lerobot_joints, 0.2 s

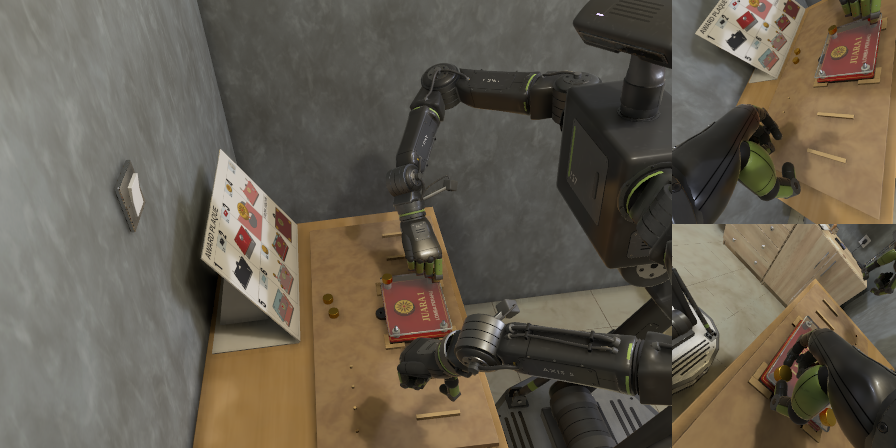R joints 86 43 -107 106 -69 44 128, 388 -75 44, 1 1 -100, -19 98 0, 10, tips 17 30 107, 18 64 108, 6 45 62, -10 43 56, -22 42 51. L joints 113 75 -123 110 105 -42 -21, 450 295 130, 0 -1 -100, -69 73 -1, 21, tips 17 -21 107, 17 -72 108, 6 -44 74, -10 -40 67, -22 -39 60. Torso joints 420. Base. Camera 550 970 992, 2 -80 -59, -99 6 -11
{"right_j1.pos": 85.7, "right_j2.pos": 42.6, "right_j3.pos": -107.1, "right_j4.pos": 106.0, "right_j5.pos": -69.1, "right_j6.pos": 43.7, "right_j7.pos": 127.6, "right_grip.pos": 10, "right_thumb_x.pos": 17.3, "right_thumb_y.pos": 29.6, "right_thumb_z.pos": 106.6, "right_index_x.pos": 18.1, "right_index_y.pos": 64.3, "right_index_z.pos": 108.1, "right_middle_x.pos": 6.4, "right_middle_y.pos": 44.9, "right_middle_z.pos": 62.3, "right_ring_x.pos": -10.1, "right_ring_y.pos": 43.4, "right_ring_z.pos": 55.7, "right_little_x.pos": -21.9, "right_little_y.pos": 41.8, "right_little_z.pos": 50.5, "left_j1.pos": 113.1, "left_j2.pos": 74.8, "left_j3.pos": -123.5, "left_j4.pos": 109.5, "left_j5.pos": 105.3, "left_j6.pos": -41.6, "left_j7.pos": -20.9, "left_grip.pos": 22, "left_thumb_x.pos": 16.9, "left_thumb_y.pos": -21.3, "left_thumb_z.pos": 106.7, "left_index_x.pos": 16.6, "left_index_y.pos": -71.7, "left_index_z.pos": 108.0, "left_middle_x.pos": 6.4, "left_middle_y.pos": -43.5, "left_middle_z.pos": 74.2, "left_ring_x.pos": -9.9, "left_ring_y.pos": -40.3, "left_ring_z.pos": 66.5, "left_little_x.pos": -21.6, "left_little_y.pos": -38.9, "left_little_z.pos": 60.0, "t1.pos": 420.1, "forward.pos": 0.0, "left.pos": 0.0, "turn_left.pos": 0.0}

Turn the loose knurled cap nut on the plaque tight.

{"right_j1.pos": 84.0, "right_j2.pos": 39.0, "right_j3.pos": -103.6, "right_j4.pos": 100.2, "right_j5.pos": -62.9, "right_j6.pos": 54.4, "right_j7.pos": 110.9, "right_grip.pos": 17, "right_thumb_x.pos": 17.3, "right_thumb_y.pos": 24.6, "right_thumb_z.pos": 107.6, "right_index_x.pos": 18.0, "right_index_y.pos": 67.6, "right_index_z.pos": 107.0, "right_middle_x.pos": 6.4, "right_middle_y.pos": 44.1, "right_middle_z.pos": 62.8, "right_ring_x.pos": -10.3, "right_ring_y.pos": 43.7, "right_ring_z.pos": 55.6, "right_little_x.pos": -21.2, "right_little_y.pos": 41.0, "right_little_z.pos": 51.2, "left_j1.pos": 113.1, "left_j2.pos": 74.8, "left_j3.pos": -123.5, "left_j4.pos": 109.4, "left_j5.pos": 105.3, "left_j6.pos": -41.5, "left_j7.pos": -21.0, "left_grip.pos": 23, "left_thumb_x.pos": 17.4, "left_thumb_y.pos": -21.4, "left_thumb_z.pos": 106.5, "left_index_x.pos": 16.6, "left_index_y.pos": -71.7, "left_index_z.pos": 108.0, "left_middle_x.pos": 6.4, "left_middle_y.pos": -43.5, "left_middle_z.pos": 74.3, "left_ring_x.pos": -10.0, "left_ring_y.pos": -40.4, "left_ring_z.pos": 66.8, "left_little_x.pos": -21.1, "left_little_y.pos": -39.0, "left_little_z.pos": 60.2, "t1.pos": 420.1, "forward.pos": 0.0, "left.pos": -0.2, "turn_left.pos": 0.0}
